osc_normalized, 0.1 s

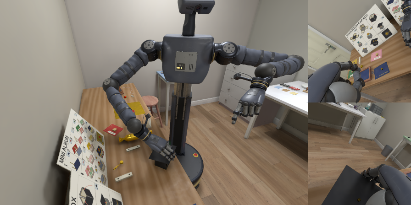R 468 -74 86, -16 21 -97, 26 95 16, 96, tips 15 -18 120, 20 110 123, 4 107 125, -13 108 121, -28 101 104. L 454 260 333, 24 4 -97, -75 64 -16, 0, tips 33 -78 95, 29 -110 121, 5 -40 64, -9 -38 59, -21 -38 54. Base. Camera 1036 -13 711, -85 -17 -49, -19 98 0

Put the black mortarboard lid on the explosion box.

[-0.004, 0.007, -0.012, -0.082, -0.042, 0.000, -1.00, 0.000, 0.000, 0.000, 0.000, 0.000, 0.000, 0.000, 0.000, 0.000, 0.000, 0.000, 0.000, 0.000, 0.000, 0.000, 0.000, 0.000, 0.000, 0.000, 0.000, 0.000, 1.00, 0.000, 0.000, 0.000, 0.000, 0.000, 0.000, 0.000, 0.000, 0.000, 0.000, 0.000, 0.000, 0.000, 0.000, 0.000, 0.000, 0.000, 0.000]
